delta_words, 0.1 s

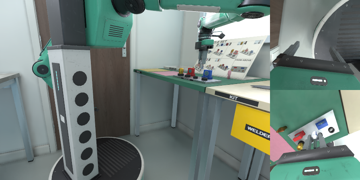R 397 33 823, 1 100 0, 7 0 -100, 26. L -363 579 982, 6 100 7, 58 2 -81, 110. Base. Camera 941, 0 24 97, 100 -1 0

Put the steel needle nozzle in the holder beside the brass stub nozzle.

R left 39 down 19 away 21 tipaway 0 close 11 L right 0 tipaway 0 B500500500
